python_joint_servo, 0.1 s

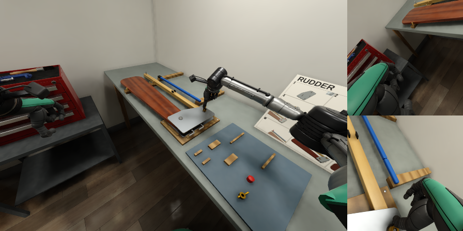R joints 78 54 -68 83 46 -76 61, 636 -363 70, 0 0 -100, 85 -53 0, 29, tips 20 16 125, 15 76 126, 7 44 74, -10 40 66, -21 39 60. L joints 94 74 -77 120 67 -72 48, 506 267 151, 0 -1 -100, -100 1 0, 28, tips 16 -17 107, 16 -76 108, 6 -43 74, -10 -40 66, -22 -39 60. Torso joints 239. Base. Head -15 33. Camera 143 -23 441, 74 -22 -64, -26 -96 3
right.servo_j([1.367, 0.941, -1.188, 1.450, 0.805, -1.327, 1.073])
right.gripper.move(0.029)
right.move_thumb(0.020, 0.016, 0.125)
right.move_index(0.015, 0.076, 0.126)
right.move_middle(0.007, 0.044, 0.074)
right.move_ring(-0.010, 0.040, 0.066)
right.move_little(-0.021, 0.039, 0.060)
left.servo_j([1.637, 1.300, -1.352, 2.094, 1.174, -1.258, 0.831])
left.gripper.move(0.028)
left.move_thumb(0.016, -0.017, 0.107)
left.move_index(0.016, -0.076, 0.108)
left.move_middle(0.006, -0.043, 0.074)
left.move_ring(-0.010, -0.040, 0.066)
left.move_little(-0.022, -0.039, 0.060)
torso.move(0.239)
base.move(0.000, 0.000, 0.000)
head.move(-0.267, 0.569)

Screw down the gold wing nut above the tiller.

right.servo_j([1.353, 0.991, -1.179, 1.493, 0.814, -1.322, 1.069])
right.gripper.move(0.023)
right.move_thumb(0.015, 0.022, 0.124)
left.servo_j([1.638, 1.300, -1.352, 2.096, 1.173, -1.260, 0.833])
left.move_little(-0.021, -0.039, 0.060)
base.move(0.000, 0.000, -0.001)
